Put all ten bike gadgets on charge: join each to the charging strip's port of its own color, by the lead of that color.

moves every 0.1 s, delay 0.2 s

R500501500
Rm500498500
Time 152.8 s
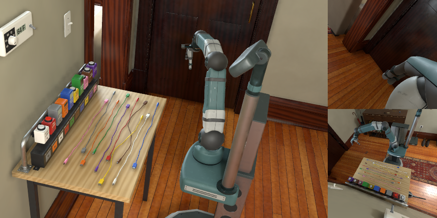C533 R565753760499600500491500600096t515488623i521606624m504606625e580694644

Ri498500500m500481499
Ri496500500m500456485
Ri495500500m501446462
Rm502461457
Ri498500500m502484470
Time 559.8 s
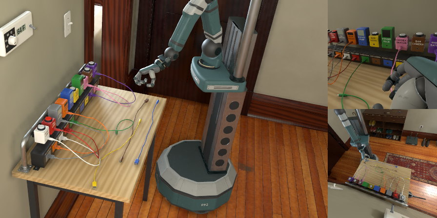C533 R505762693492571430401501513015t517526606i517568607m507543575e573651755

B441501489
B436501488
B432501489
B428501490
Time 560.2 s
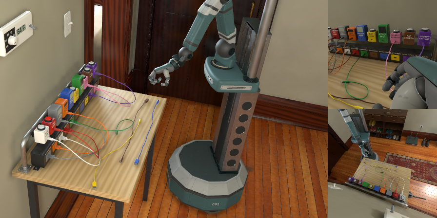C533 R524762700489571431401500516015t517526606i517568607m507543575e593651759

B426501488
B426501488
B427501489
B429501489
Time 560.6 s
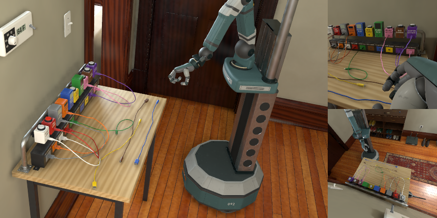C533 R551762707487571431402500519015t517526606i517568607m507543575e621651764

B433501489
B437501490
B443500491
B450500493
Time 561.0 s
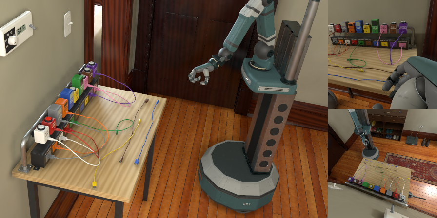C533 R578762714485571432402500522015t517526606i517568607m507543575e650651768

B458500493
B466500493
B475500495
B484500497
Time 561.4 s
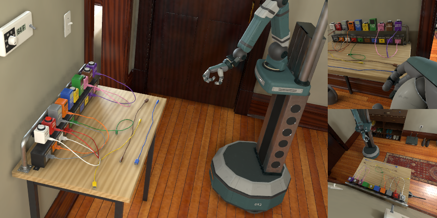C533 R596762717483571432403500524015t517526606i517568607m507543575e671651770

hold
B504500499
B514500498
B523500496
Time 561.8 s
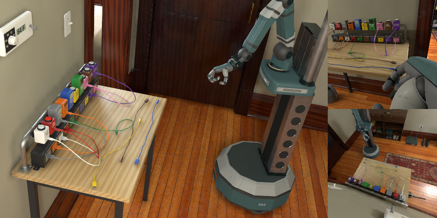C533 R601762718483571432403500525015t517526606i517568607m507543575e678651771

B531500495
B540500494
B547500492
B554500491
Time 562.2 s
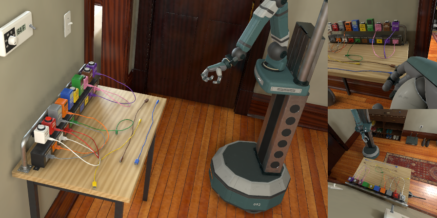C533 R590762719482571432403500526015t517526606i517568607m507543575e670651771

B560499490
B565499490
B569499490
B572500491
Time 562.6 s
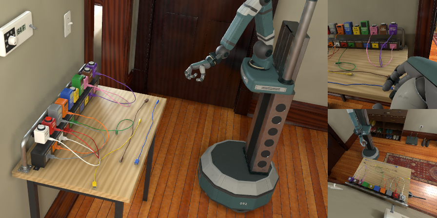C533 R569762721481571433404500528015t517526606i517568607m507543575e648651771

B574499489
B575499488
B574499488
B572500491
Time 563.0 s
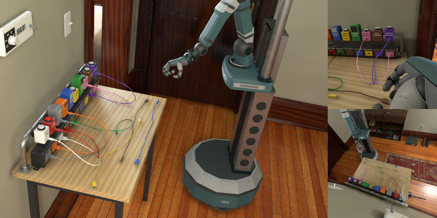C533 R534762726478571433405500531015t517526606i517568607m507543575e618651773

B569499490
B565499490
B561499491
B555500494
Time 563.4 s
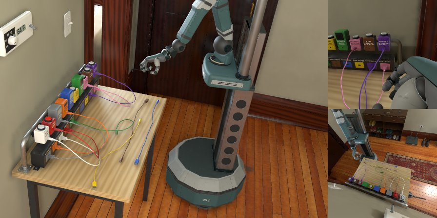C533 R503762731476571434406500534015t517526606i517568607m507543575e588651775

B548500493
B540500493
B532500494
B524500496
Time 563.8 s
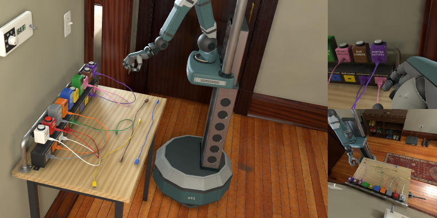C533 R480762734475571434407501536015t517526606i517568607m507543575e565651777

B515500498
B506500501
B501500512
B499500529
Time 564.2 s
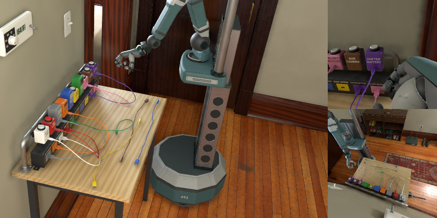C533 R470762736474571435407501537015t517526606i517568607m507543575e554651779

R500500499 B500500548
R500500499 B500500561
B500500565
B500500561
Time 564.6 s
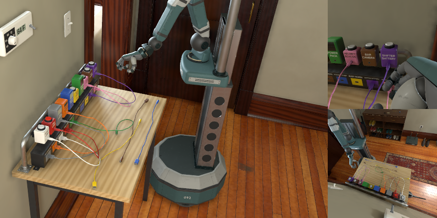C533 R476762725481571433404500528015t517526606i517568607m507543575e555651776

B500500548
B500500531
B500500513
R500500501
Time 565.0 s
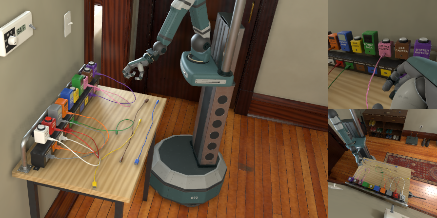C533 R487762708491571430401500514015t517526606i517568607m507543575e557651769

hold
hold
R500500500
hold
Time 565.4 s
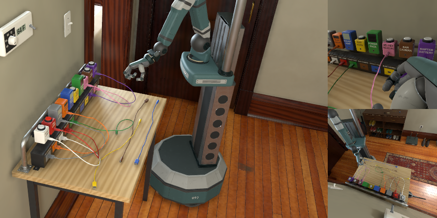C533 R489762706492571430401500511015t517526606i517568607m507543575e558651768

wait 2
R500499500
R500495500e500495500
R500489500e500489500
R500482500e500482500
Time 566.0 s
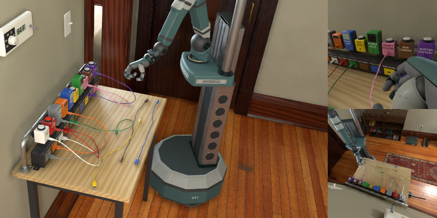C533 R488762706492571430401500511015t517526606i517568607m507543575e558651768

R500476500e502478502
R500472500e504476503
R500475501e502477502
R500479501e500478500
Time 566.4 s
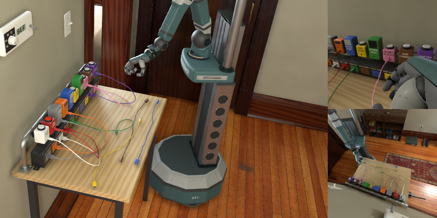C533 R488753706492571430401500511015t517526606i517568607m507543575e558644769

R500480500e499479499
R500479500e500478500
R500478500e500479500
R500479500e500479500
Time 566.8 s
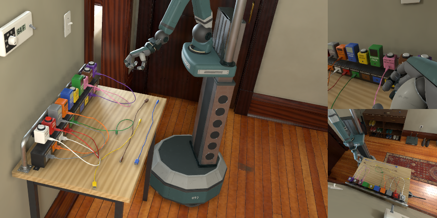C533 R488744706492571430401500511015t517526606i517568607m507543575e559635769

R500479500e500479500
R500479500e500479500
R500479500e500479500
R500479500e499479500
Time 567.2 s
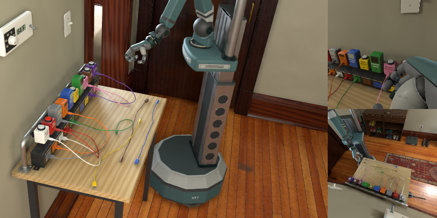C533 R488735706492571430401500511015t517526606i517568607m507543575e559626770

R500483500e496480497
R500489500e494484496
hold
hold
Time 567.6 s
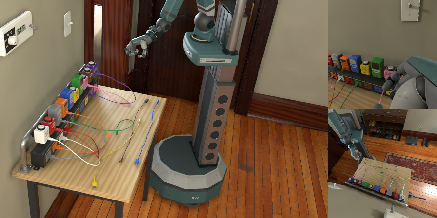C533 R489727706492571430401500511015t517526606i517568607m507543575e559618769

hold
hold
hold
R502505503
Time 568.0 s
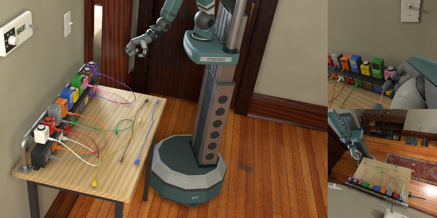C533 R489727706492571430401500511015t517526606i517568607m507543575e558616768

R505513506
R507526509501500500500
R508539511501501500500
R508552512
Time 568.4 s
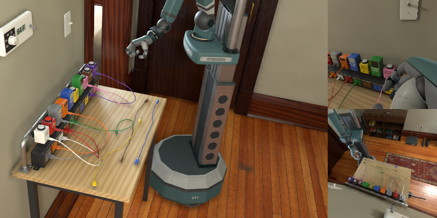C533 R490730707492571430401500512015t517526606i517568607m507543575e556616767

R507560512501501500500
R510562516501501500500
R516559520501502500500
R521556523501502500500
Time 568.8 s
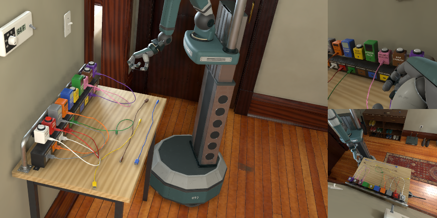C533 R493752712491572432401500513015t517526606i517568607m507543575e540627757

R524553525501502500500
R527550528501502500500
R530546529501502500500
R531539528501502499500
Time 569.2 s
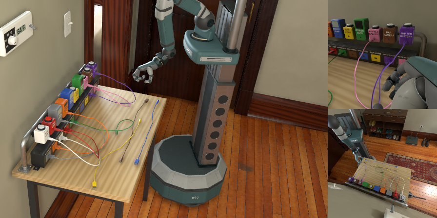C533 R501775722490573433401500515015t517526606i517568607m507543575e521649745

R529532525501502499500
R522522519
R515514512500501500500
R507506506
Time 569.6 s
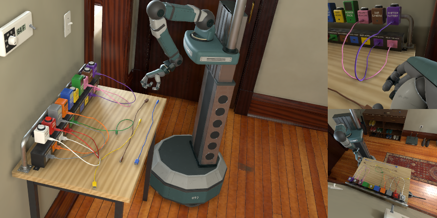C533 R513790733488574434402500518015t517526606i517568607m507543575e510675742

hold
hold
hold
R496502494500499500500t500499500
R492504488500498500500
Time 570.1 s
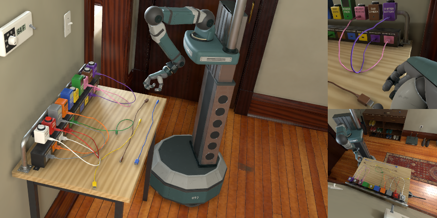C533 R516792736488574434402500519015t517526606i517568607m507543575e508683742

R486508479500496500500
R483511473500495500500
R485516476500496500500
R490520484500497500500
